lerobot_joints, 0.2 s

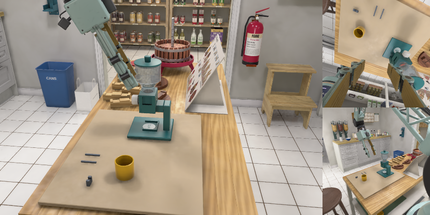R joints 16 51 81 -13 72 -22, 758 -282 279, -44 -10 -89, 22 -98 0, 75. Torso joints 257. Camera 597 487 569, 8 -89 -45, -100 -9 1
{"j1.pos": 15.7, "j2.pos": 50.6, "j3.pos": 81.4, "j4.pos": -13.2, "j5.pos": 72.3, "j6.pos": -21.8, "grip.pos": 43, "t1.pos": 257.3}

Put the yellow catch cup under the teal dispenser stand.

{"j1.pos": 11.4, "j2.pos": 55.4, "j3.pos": 77.9, "j4.pos": -16.4, "j5.pos": 77.5, "j6.pos": -21.6, "grip.pos": 43, "t1.pos": 257.3}
